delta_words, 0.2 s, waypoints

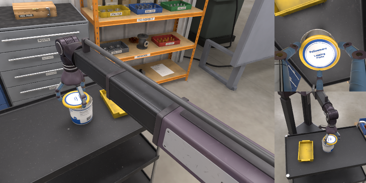R -232 580 689, 0 100 0, -29 0 -96, 111, tips 0 -66 147, 55 29 147, -55 29 147. Camera 1561, 4 61 79, 100 -7 0

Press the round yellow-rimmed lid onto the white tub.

R right 14 away 10 tipaway 0 close 15t500518500i477486499m522487499
